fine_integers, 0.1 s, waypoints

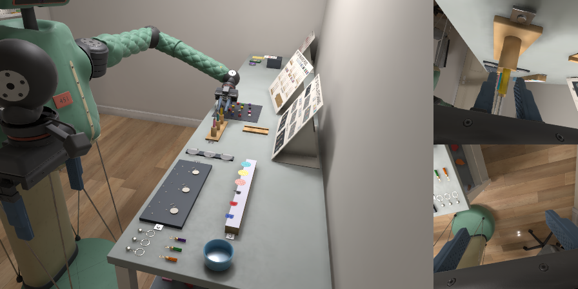R 508 -537 1192, 0 0 -100, 0 -100 0, 110. L 563 528 938, -2 -86 -50, 100 -2 0, 26. Base. Camera 834 -859 1526, -18 86 -48, 97 23 4
50816,-53735,119160,-31411,7,38,11000,56319,52838,93759,16057,15703,-9212,2612,0,0,0

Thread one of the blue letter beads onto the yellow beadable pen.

50717,-53731,119204,-31405,8,17,11000,56275,52843,93919,15925,15718,-9206,2612,2,33,-1
